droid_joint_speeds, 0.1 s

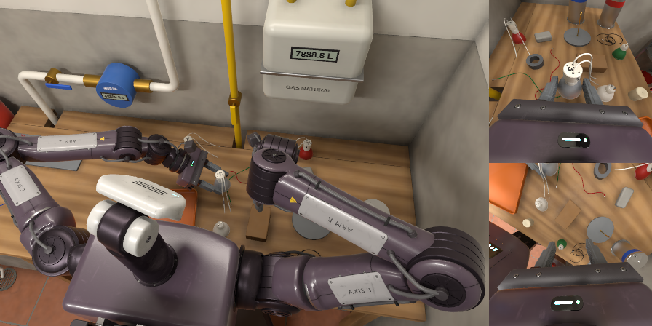R joints 1 129 55 140 -74 61 129, 273 -185 1009, 5 4 -100, 68 -73 0, 59. L joints 107 53 -113 128 -22 19 80, 373 -32 874, -5 -82 -57, -100 7 0, 48. Torso joints 550. Camera -97 -211 1756, 52 12 -85, 16 -99 -4

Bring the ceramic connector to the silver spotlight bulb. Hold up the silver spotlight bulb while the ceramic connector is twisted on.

[0.01, 0.00, -0.02, -0.01, -0.03, 0.00, -0.04, 0.47, 0.01, 0.78, -0.09, 0.12, -0.18, -0.03, -0.18, 0.65, 0.000]
